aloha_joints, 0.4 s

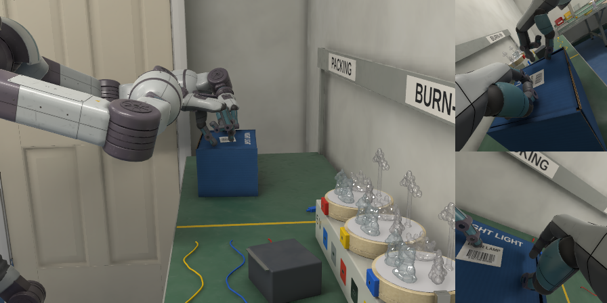R joints 99 12 -83 105 19 -103 97, 730 160 180, 31 2 -95, 92 -25 30, 19, tips 21 31 153, 22 86 155, 9 54 92. L joints 72 54 -37 79 115 -74 -68, 765 351 138, 9 -32 -94, -24 91 -34, 0, tips 44 -96 117, 41 -136 150, 7 -50 81. Torso joints 443. Base. Camera 699 -1382 538, 3 97 -25, 100 -4 -2
[1.263, 0.946, -0.645, 1.379, 2.003, -1.286, -1.190, 0.00, 0.044, -0.096, 0.117, 0.041, -0.136, 0.150, 0.007, -0.050, 0.081, 1.732, 0.204, -1.448, 1.831, 0.334, -1.802, 1.689, 0.16, 0.021, 0.031, 0.153, 0.022, 0.086, 0.155, 0.009, 0.054, 0.092, 0.443, 0.000, 0.000, 0.000]

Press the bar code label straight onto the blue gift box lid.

[1.276, 0.933, -0.683, 1.416, 1.963, -1.243, -1.142, 0.00, 0.044, -0.096, 0.117, 0.038, -0.129, 0.152, 0.007, -0.050, 0.080, 1.730, 0.203, -1.453, 1.824, 0.330, -1.797, 1.690, 0.21, 0.021, 0.025, 0.154, 0.023, 0.086, 0.155, 0.009, 0.054, 0.093, 0.443, 0.000, 0.000, -0.001]
